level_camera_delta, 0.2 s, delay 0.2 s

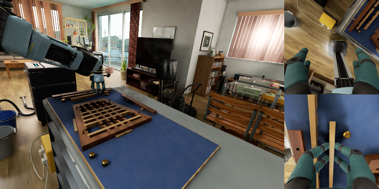R -264 340 871, 0 100 0, 73 0 -69, 6, tips 19 -10 131, 19 12 131, -19 11 131, -19 -11 131. L -646 65 742, 0 100 0, 97 0 -25, 112, tips 19 66 131, 19 -66 131, -19 -66 131, -19 66 131. Base. Camera 372, 3 35 94, 100 -8 0

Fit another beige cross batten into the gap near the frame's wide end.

R508461488500500500494t500519491i500472484m500472484r500527485 L500500500500500500500 B500500500
